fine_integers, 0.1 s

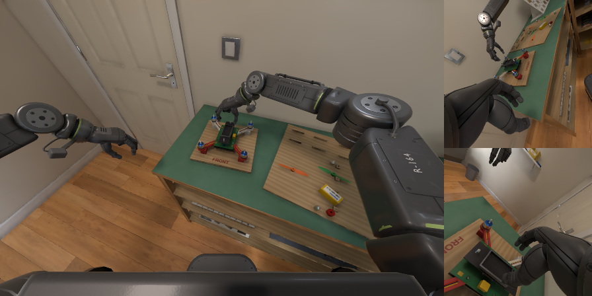R 626 -20 157, 6 3 -100, 29 96 4, 54, tips 13 6 105, 20 73 106, 5 72 106, -9 33 56, -18 33 50. L 431 321 173, 0 0 -100, -51 86 0, 29, tips 13 -19 105, 20 -60 105, 5 -61 105, -8 -34 55, -18 -34 49. Base. Head 0 50. Camera 131 2 562, 64 0 -77, 0 -100 0
62632,-1962,15725,4495,30560,513,5365,1300,617,10471,2027,7255,10552,521,7229,10558,-872,3320,5567,-1821,3263,5000,43149,32053,17282,8210,-30288,32,2896,1256,-1863,10451,2023,-5986,10520,524,-6051,10504,-837,-3408,5518,-1850,-3366,4917,0,0,0,16,8709

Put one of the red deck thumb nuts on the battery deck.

62646,-1856,15684,4490,30564,514,5341,1328,596,10473,1949,7292,10548,516,7303,10557,-881,3331,5578,-1803,3258,5004,43174,32153,17247,8213,-30292,36,2916,1278,-1894,10455,2022,-5989,10519,523,-6054,10501,-838,-3411,5530,-1800,-3337,4830,-137,-384,-1,13,8708
